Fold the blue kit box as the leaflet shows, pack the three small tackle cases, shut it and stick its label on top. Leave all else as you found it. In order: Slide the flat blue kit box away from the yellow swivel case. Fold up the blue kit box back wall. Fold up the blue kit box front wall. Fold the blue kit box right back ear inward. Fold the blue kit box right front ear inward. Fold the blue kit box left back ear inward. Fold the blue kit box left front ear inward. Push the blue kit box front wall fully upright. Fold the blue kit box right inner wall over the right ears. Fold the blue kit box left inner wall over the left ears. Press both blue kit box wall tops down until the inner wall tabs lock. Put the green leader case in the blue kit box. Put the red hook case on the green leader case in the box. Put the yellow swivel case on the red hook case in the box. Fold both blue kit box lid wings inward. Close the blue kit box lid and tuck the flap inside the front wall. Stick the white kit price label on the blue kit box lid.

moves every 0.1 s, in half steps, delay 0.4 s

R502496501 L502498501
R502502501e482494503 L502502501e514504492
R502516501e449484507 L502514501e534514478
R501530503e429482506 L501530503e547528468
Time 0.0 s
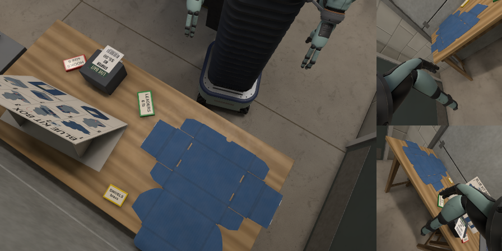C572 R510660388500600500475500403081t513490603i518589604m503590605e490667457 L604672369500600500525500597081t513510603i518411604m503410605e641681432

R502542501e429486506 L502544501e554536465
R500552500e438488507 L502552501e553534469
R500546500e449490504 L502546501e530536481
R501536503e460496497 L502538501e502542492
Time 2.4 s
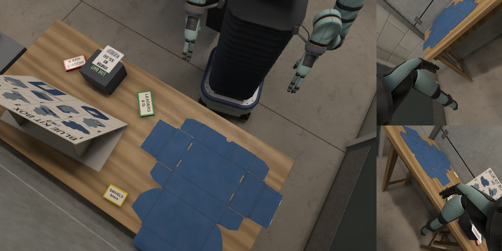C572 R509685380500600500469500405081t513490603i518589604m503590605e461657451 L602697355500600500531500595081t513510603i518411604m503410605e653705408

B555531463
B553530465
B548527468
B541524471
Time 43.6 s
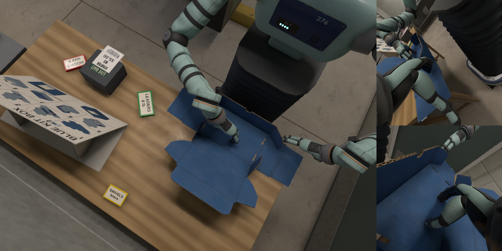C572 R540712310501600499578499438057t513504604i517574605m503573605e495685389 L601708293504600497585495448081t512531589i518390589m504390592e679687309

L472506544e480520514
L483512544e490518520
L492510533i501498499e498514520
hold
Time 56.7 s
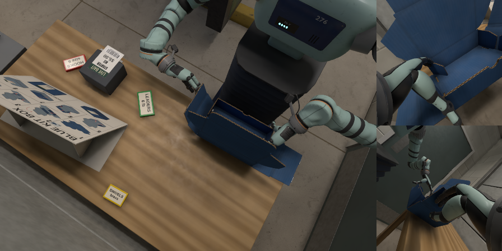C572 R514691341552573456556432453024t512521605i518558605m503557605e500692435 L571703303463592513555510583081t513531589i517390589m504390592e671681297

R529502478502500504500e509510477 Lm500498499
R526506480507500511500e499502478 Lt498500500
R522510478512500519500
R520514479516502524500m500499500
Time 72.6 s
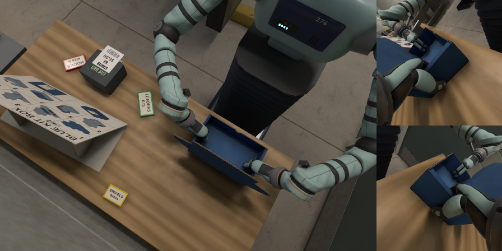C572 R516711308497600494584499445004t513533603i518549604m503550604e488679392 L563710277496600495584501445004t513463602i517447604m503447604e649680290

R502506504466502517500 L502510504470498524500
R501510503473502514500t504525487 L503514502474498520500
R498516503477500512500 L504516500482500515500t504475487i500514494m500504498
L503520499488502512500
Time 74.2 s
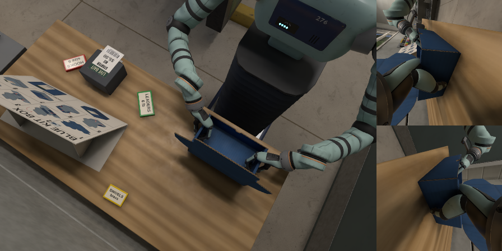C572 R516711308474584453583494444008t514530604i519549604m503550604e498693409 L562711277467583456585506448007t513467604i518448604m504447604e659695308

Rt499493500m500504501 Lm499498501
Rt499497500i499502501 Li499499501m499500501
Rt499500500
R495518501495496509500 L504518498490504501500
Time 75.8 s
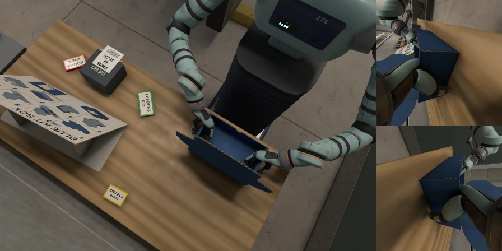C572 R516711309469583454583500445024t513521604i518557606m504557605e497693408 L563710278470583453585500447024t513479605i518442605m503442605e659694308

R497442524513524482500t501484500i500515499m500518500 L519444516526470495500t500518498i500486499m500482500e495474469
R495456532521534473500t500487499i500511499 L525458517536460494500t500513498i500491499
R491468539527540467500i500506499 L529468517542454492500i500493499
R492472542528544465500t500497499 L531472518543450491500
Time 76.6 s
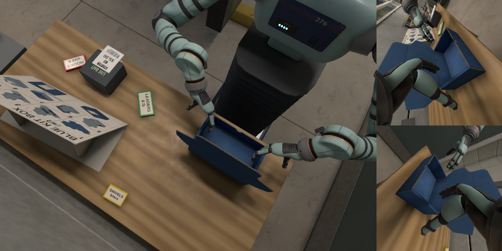C572 R514685318480596478560495420081t513490603i518589604m504590606e484679404 L570685282490596473598506483081t512511603i518411604m503411605e660681293

R499496509507508492500
hold
R502498501
hold
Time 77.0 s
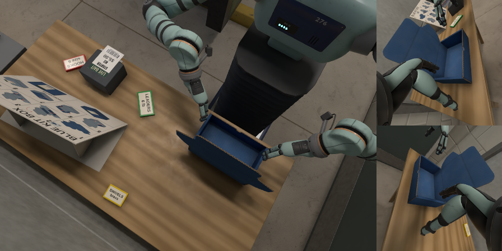C572 R513681327499600499536499407081t513489603i518589604m504590606e478670408 L576681286500600499599501515081t512511603i518411604m503411605e663674288

hold
R502498504
L501498503
R501498503
hold
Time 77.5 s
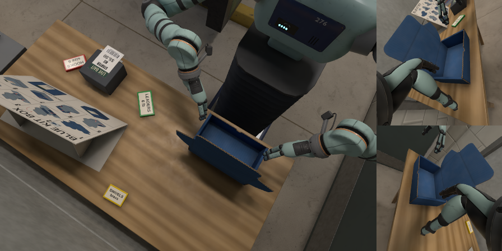C572 R513681327500600500535500406081t513489603i518589604m504590606e478670408 L576681286500600500599500516081t512511603i518411604m503411605e663674288

hold
hold
B500496500
B500488500
B500479500
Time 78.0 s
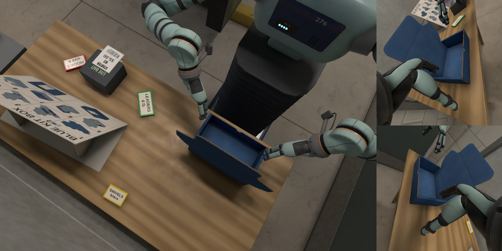C572 R513681327500600500535500406081t513489603i518589604m504590606e478670408 L576681286500600500599500516081t512511603i518411604m503411605e663674288

L493496508 B500470500
B500462500
B500456500
B500450500
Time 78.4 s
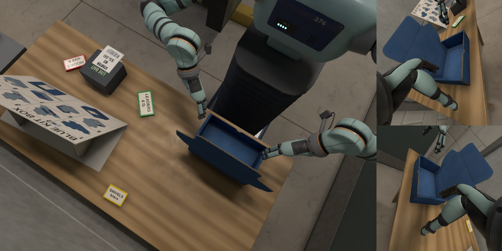C572 R512681328499600500535500406081t513489603i518589604m504590606e476670409 L575681287499600500599501516081t512511603i518411604m503411605e661674289

B500444500
B500439500
B500436499
B499433499
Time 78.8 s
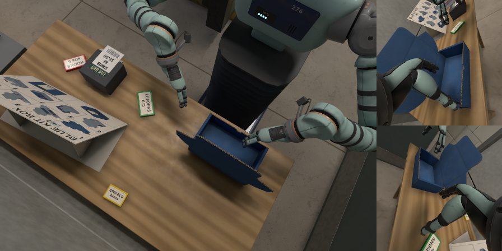C572 R493681340500600500535500406081t513489603i518589604m504590606e457670421 L556681299500600500599500516081t512511603i518411604m503411605e643674301

B499432500
B500431500
B500432500
B500435500
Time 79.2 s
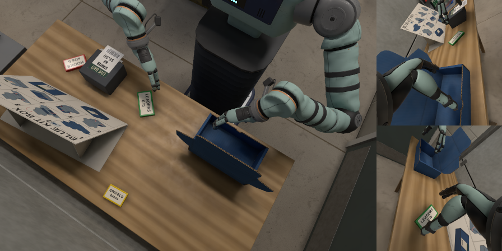C572 R469681356500600500535500406081t513489603i518589604m504590606e434670437 L532681315500600500599500516081t512511603i518411604m503411605e619674317

L502498501 B500438499
B500441499
B500447500
B500453500
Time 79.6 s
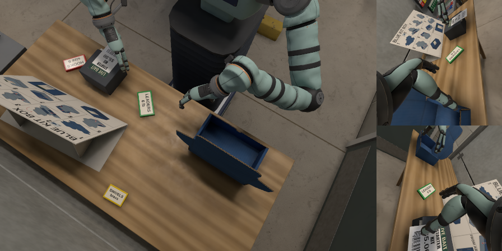C572 R444681373500600500535500406081t513489603i518589604m504590606e408670453 L507681332500600500599500516081t512511603i518411604m503411605e594674333

B500460500
B500467500
B500475500
B500484500
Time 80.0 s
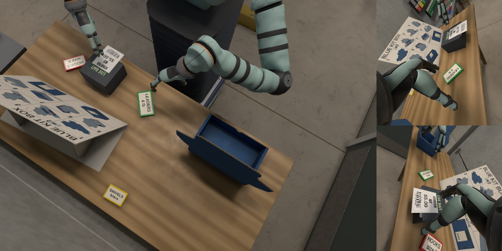C572 R423681386500600500535500406081t513489603i518589604m504590606e388670467 L486681345500600499599500515081t512511603i518411604m503411605e574674346

B500493500
hold
hold
hold
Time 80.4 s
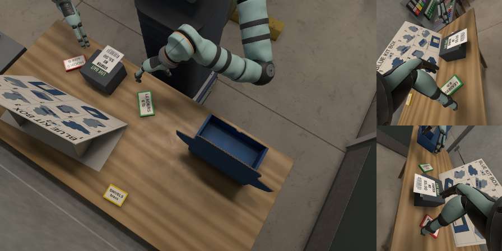C572 R414681392500600500535500406081t513489603i518589604m504590606e380670472 L477681351500600499599500515081t512511603i518411604m503411605e565674352

hold
hold
R467526485496500507500 L480526483492500498500
R437554465494500515500 L464554462485500498500
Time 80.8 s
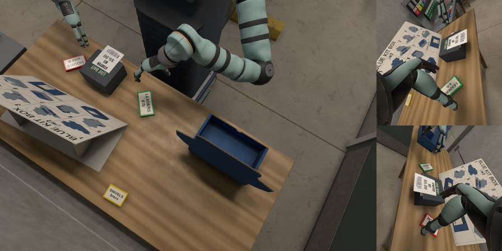C572 R414681392500600500535500406081t513489603i518589604m504590606e378670473 L477681351500600500599500515081t512511603i518411604m503411605e563674353

R427566459494500518500 L457564456483500497500
R432560462494500518500 L460560458483500497500
R459536478e520526493 L477536477487500499500
R489510496
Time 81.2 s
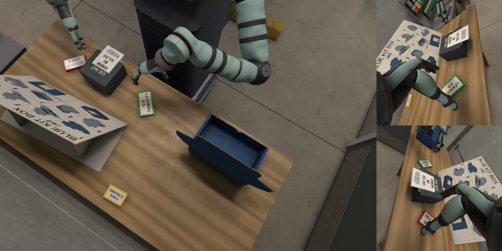C572 R409686389497600498535499406081t513489603i518589604m504590606e379672474 L474686348501600496599500515081t512511603i518411604m503411605e562675353

L503498502
hold
hold
hold
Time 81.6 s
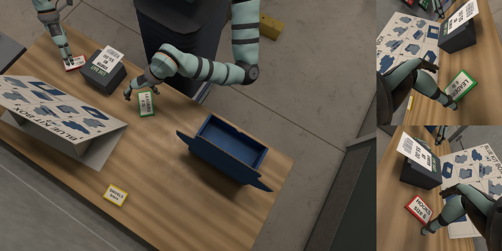C572 R397696383488599495535500406081t513489603i518589604m504590606e384679473 L467696341502599486599500515081t512511603i518411604m503411605e555682357

R498498499
R498496499 L500496500
L500496500
R502496501
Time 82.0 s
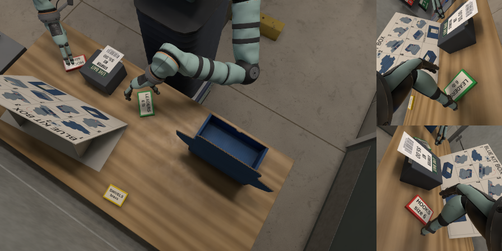C572 R397696383488599495535500406081t513489603i518589604m504590606e384679473 L467696341502599486599500515081t512511603i518411604m503411605e555682358

hold
hold
L499530497500498500500t500496501i500504501m500505500e498522520
L499560495e499536532
L499562497m500505500e503530530
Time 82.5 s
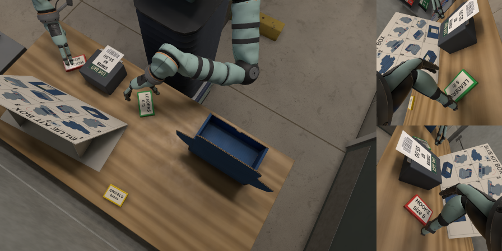C572 R397696382487599495535500406081t513489603i518589604m504590606e384679473 L467696340502599486599500515081t512511603i518411604m503411605e555682357

L500548500t500494500i500506500m500505500e503522525
L502532501t500494500m500505500
L503520502t500494500i500505500m500505500
L501508503t500494500i500505500m500505500
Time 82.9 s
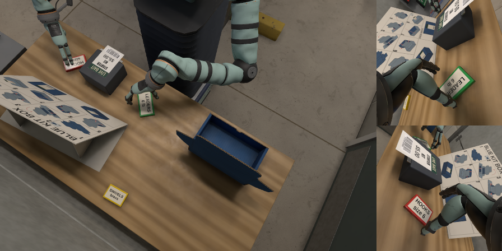C572 R397696382488599495535500406081t513489603i518589604m504590606e384679473 L466706339502599486599500516079t513507604i518415605m503416605e555688362

Lt500494500i500505500m500505500
Lt500494500i500505500m500505500
Lt500494500i500505500m500505500
Lt500494500i500505500m500505500
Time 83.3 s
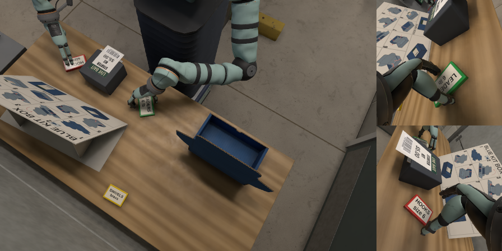C572 R397696382488599495535500406081t513489603i518589604m504590606e384679473 L467712339502599486599500516067t513501604i518421605m503421605e556690365

Lt500495500i500505500m500505500
Lt500500501i501500500m500502500
Lt500492500i500504500
Lt501484499i500508500m500503500
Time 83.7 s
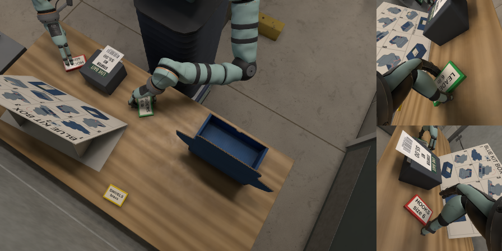C572 R397696382488599495535500406081t513489603i518589604m504590606e384679473 L466712339502599486599500516054t513494604i517427605m503427605e556690365

L502492501t501478497i499513499m500506499
L504462505t501480497
L508430510500506500500t501480497i500514499m500508499
L518422525500528500500
L528426542500552500500
L535432551503562499500e527458470
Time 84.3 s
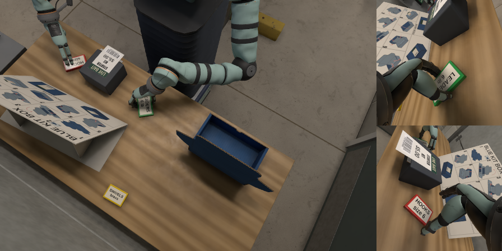C572 R397696382488599495535500406081t513489603i518589604m504590606e384679473 L467711339502599486599500516050t513491605i518429605m503428605e556690365

L538434553503564499500e522458471
L538434553500564500500e520454470
L533438550500560500500e512454472
L521462531503538499500
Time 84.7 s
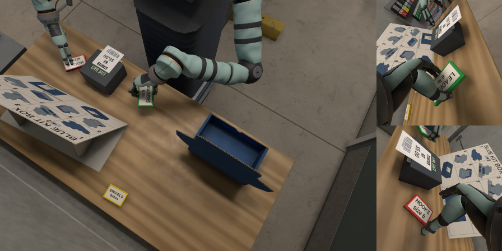C572 R397696382488599495535500406081t513489603i518589604m504590606e384679473 L470696345499599485600500496050t513491605i518429605m503428605e559682358

L509486512503514499500
hold
hold
hold
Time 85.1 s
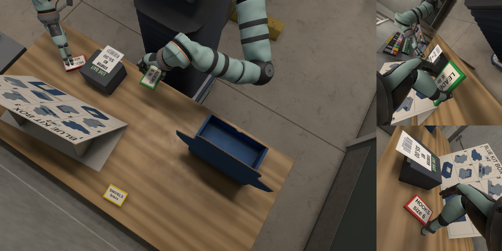C572 R397696382487599495535500406081t513489603i518589604m504590606e384679473 L478681356492599487585500448050t513491605i518429605m503428605e564671351

hold
hold
R502496504 L502496504
hold
hold
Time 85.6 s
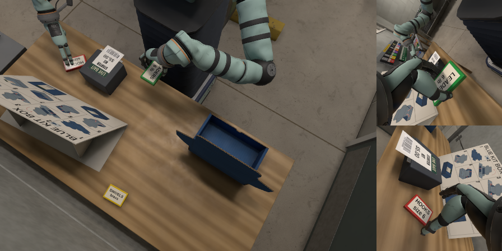C572 R397696382488599495535500406081t513489603i518589604m504590606e384679473 L479681357492599488584500446050t513491605i518429605m503428605e564671351

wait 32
Lt502480497i498514499m501508499
hold
hold
hold
hold
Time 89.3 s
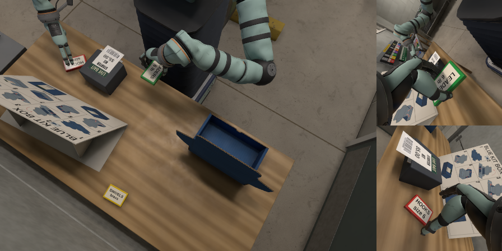C572 R397696383488599495535500406081t513489603i518589604m504590606e384679473 L479681357492599488584500446050t513491605i518429605m503428605e564671351

hold
hold
hold
hold
hold
Lt500480497
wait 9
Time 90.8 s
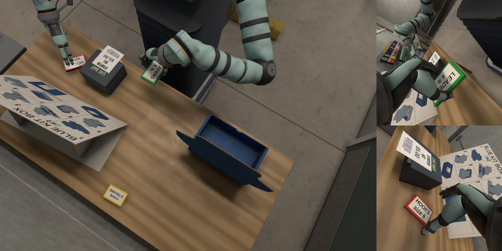C572 R397696383488599495535500406081t513489603i518589604m504590606e384679473 L479681357492599488584500446050t513491605i517429606m504429605e564671351

Lt499480497i501514499m500507499
hold
hold
hold
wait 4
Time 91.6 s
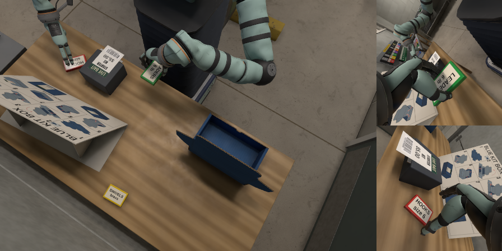C572 R397696383488599495535500406081t513489603i518589604m504590606e384679473 L479681357492599488584500446050t512491605i518429606m504429605e564671351

Lt502480497
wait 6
Lt503480497i499513498
hold
hold
hold
hold
hold
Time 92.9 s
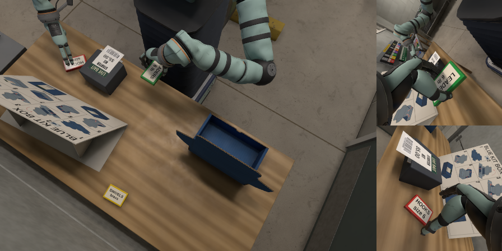C572 R397696383488599495535500406081t513489603i518589604m504590606e384679473 L479681357492599488584500446050t513491605i518429605m504429605e564671351

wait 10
Lt500480497
hold
hold
hold
hold
hold
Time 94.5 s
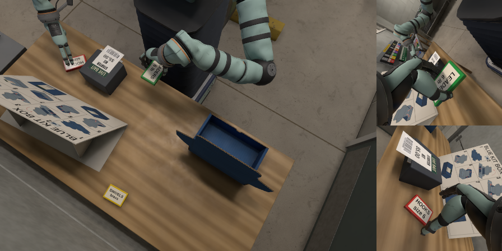C572 R397696383488599495535500406081t513489603i518589604m504590606e384679473 L479681357492599488584500446050t513491605i517429605m503429605e564671351

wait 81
Lt499480497
hold
hold
hold
hold
hold
Lt502480497i500513499
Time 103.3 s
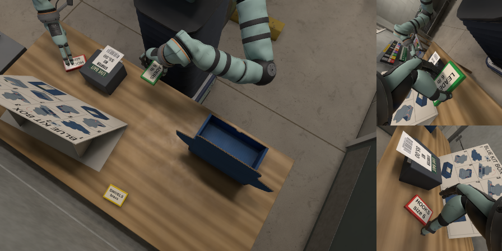C572 R397696383488599495535500406081t513489603i518589604m504590606e384679473 L479681357492599488584500446050t512491604i517429605m503429605e564671351

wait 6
Lt503480497
hold
hold
hold
hold
hold
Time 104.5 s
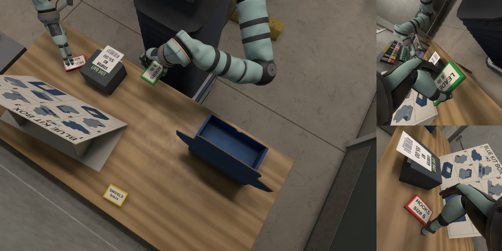C572 R397696383488599495535500406081t513489603i518589604m504590606e384679473 L479681357492599488584500446050t512491604i518429605m504429605e564671351

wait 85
Lt500480497
hold
hold
hold
hold
hold
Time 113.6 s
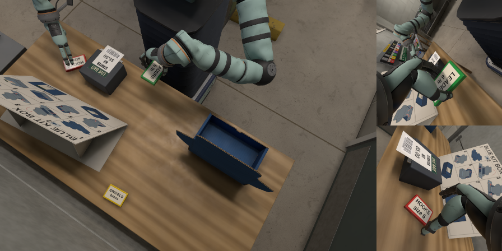C572 R397696383488599495535500406081t513489603i518589604m504590606e384679473 L479681357492599488584500446050t513491604i518429605m504429605e564671351

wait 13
Lt502480497i499514499m500508498
hold
hold
hold
hold
hold
hold
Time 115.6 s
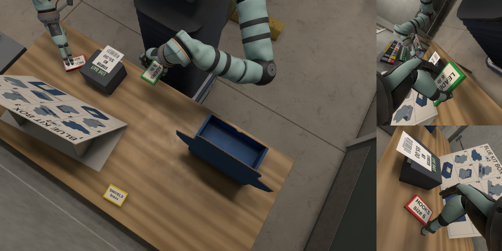C572 R397696383488599495535500406081t513489603i518589604m504590606e384679473 L479681357492599488584500446050t513491605i517429605m503429605e564671351

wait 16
Lt500480497m501507499
hold
hold
hold
hold
hold
hold
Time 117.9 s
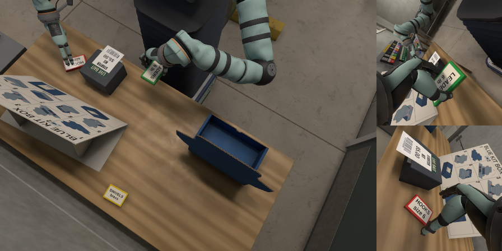C572 R397696383488599495535500406081t513489603i518589604m504590606e384679473 L479681357492599488584500446050t513491604i517429605m504429605e564671351

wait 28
Lt502480497i500513499m499507499
hold
hold
hold
hold
hold
hold
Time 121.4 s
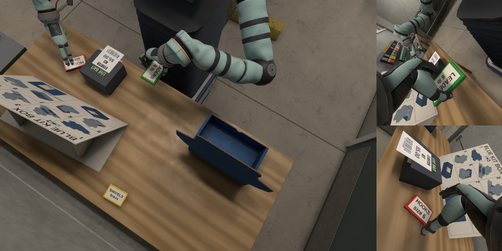C572 R397696383488599495535500406081t513489603i518589604m504590606e384679473 L479681357492599488584500446050t513491604i518429605m503429605e564671351

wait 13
Lt500480497m501507499
hold
hold
hold
hold
hold
hold
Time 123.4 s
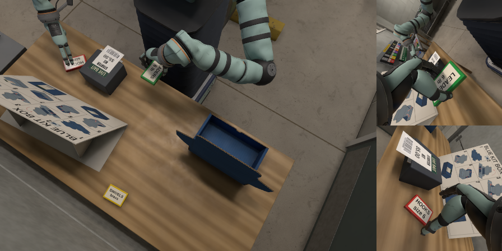C572 R397696383488599495535500406081t513489603i518589604m504590606e384679473 L479681357492599488584500446050t513491604i518429605m504429605e564671351

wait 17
Lt502480497
hold
hold
hold
hold
hold
hold
hold
hold
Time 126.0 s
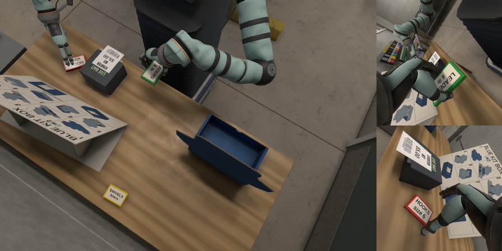C572 R397696383488599495535500406081t513489603i518589604m504590606e384679473 L479681357492599488584500446050t513491604i518429605m504429605e564671351

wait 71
Lm500506500
hold
hold
hold
hold
hold
hold
hold
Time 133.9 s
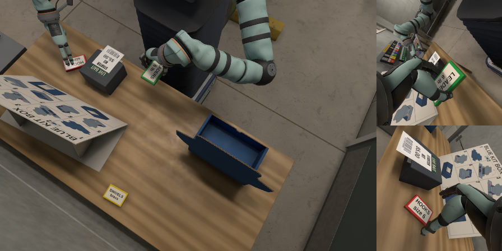C572 R397696383488599495535500406081t513489603i518589604m504590606e384679473 L479681357492599488584500446050t513491604i518429605m504429606e564671351

hold
hold
hold
hold
hold
hold
hold
hold
hold
hold
hold
hold
hold
hold
hold
hold
hold
hold
hold
hold
hold
hold
hold
hold
hold
hold
hold
hold
hold
hold
hold
hold
hold
hold
hold
hold
hold
hold
hold
hold
hold
hold
hold
hold
hold
hold
hold
hold
hold
hold
hold
hold
hold
hold
hold
hold
hold
hold
hold
hold
hold
hold
hold
hold
hold
hold
hold
hold
hold
hold
hold
hold
hold
hold
hold
hold
hold
hold
hold
hold
hold
hold
hold
hold
Lm500507499
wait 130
Lt500480497m500508498
hold
hold
hold
hold
hold
hold
